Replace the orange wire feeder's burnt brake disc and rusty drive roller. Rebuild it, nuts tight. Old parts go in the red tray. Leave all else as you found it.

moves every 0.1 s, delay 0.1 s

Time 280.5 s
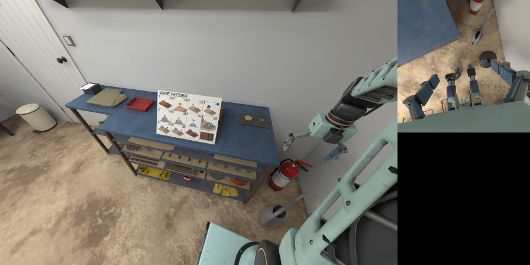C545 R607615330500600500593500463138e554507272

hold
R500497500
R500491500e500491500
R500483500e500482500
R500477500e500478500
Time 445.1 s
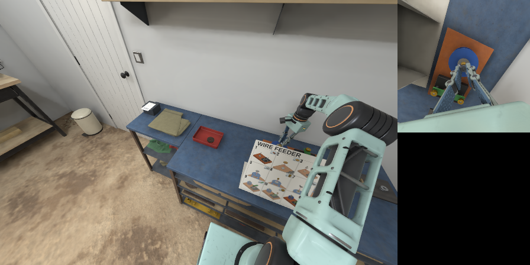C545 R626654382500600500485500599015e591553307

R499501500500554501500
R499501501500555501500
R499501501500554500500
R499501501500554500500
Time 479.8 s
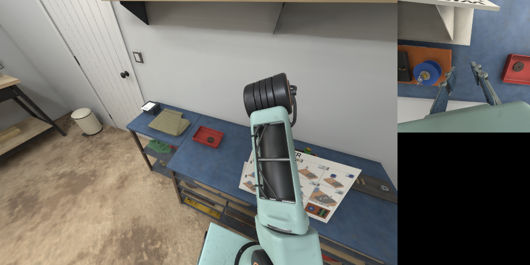C545 R586646381498600496400499506042e539542319

hold
hold
hold
B500498500
B500494500
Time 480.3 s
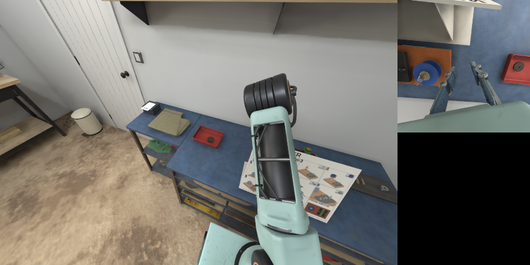C545 R586646381498600496400499506042e539542319

B500490500
B500486500
B500482500
B500479500
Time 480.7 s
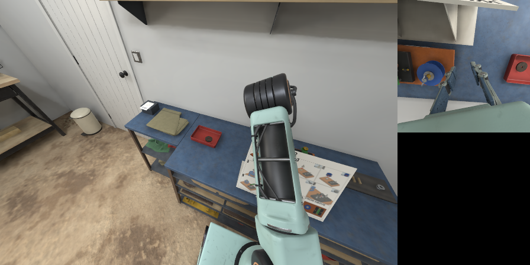C545 R586646381498600496400499506042e539542319

B500476500
B500474500
B500471500
B500468501
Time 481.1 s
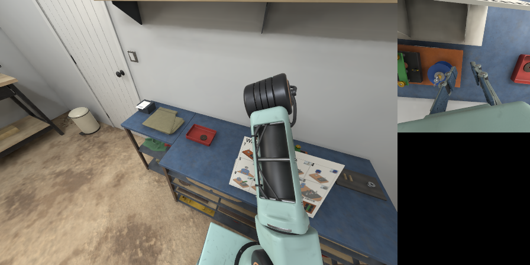C545 R586646381498600496400499506042e539542319

B500465501
B500464500
B500463500
B500463500
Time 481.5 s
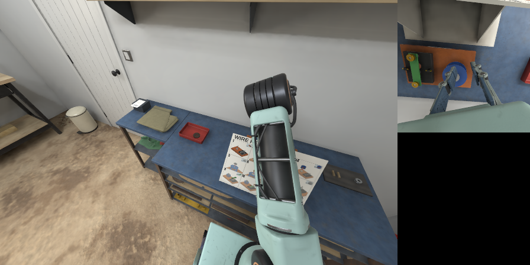C545 R586646381498600496400499506042e539542319

B500462500
B500462500
B500462500
B500464500
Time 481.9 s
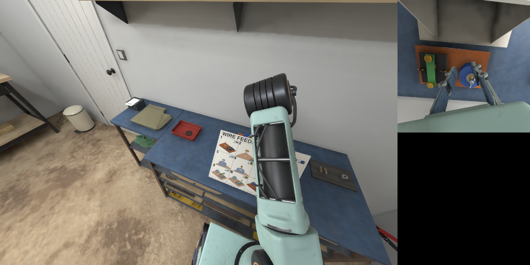C545 R586646381498600496400499506042e537542320

B500465500
B500467501
B500469501
B500471500
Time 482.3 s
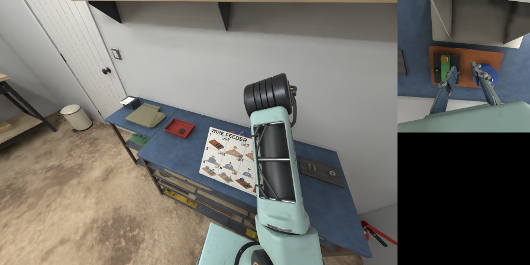C545 R586646381498600496400499506042e539542319

B500474500
B500477500
B500481500
B500485500
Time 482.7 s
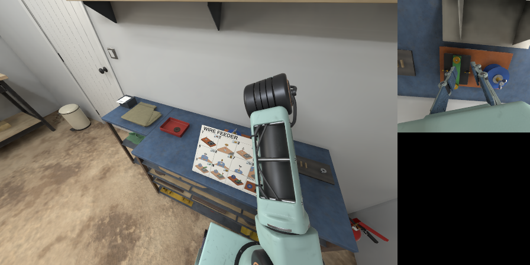C545 R586646381498600496400499506042e538542319

B500489500
B500493500
B500496500
hold
